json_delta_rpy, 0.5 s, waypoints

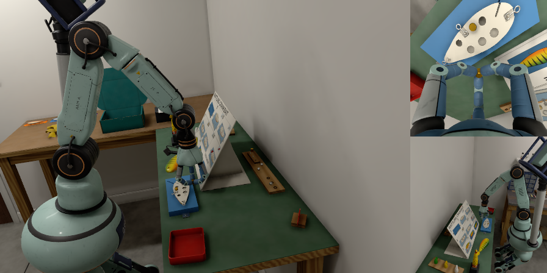R 329 -41 63, 1 1 -100, 93 38 1, 8, tips 0 -12 132, 12 6 132, -10 5 132. Base. Camera 238 -938 625, 15 91 -40, 97 -21 -10

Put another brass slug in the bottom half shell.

{"arm": {"position": {"x": -56.6, "y": 53.9, "z": -24.7}, "rotation": {"roll": -0.6, "pitch": 0.5, "yaw": -0.6}, "grip": 0.00, "thumb": {"thumb_x": 0.0, "thumb_y": 2.4, "thumb_z": -1.8}, "index": {"index_x": -3.4, "index_y": -2.4, "index_z": -2.1}, "middle": {"middle_x": 3.7, "middle_y": -1.8, "middle_z": -2.3}}}
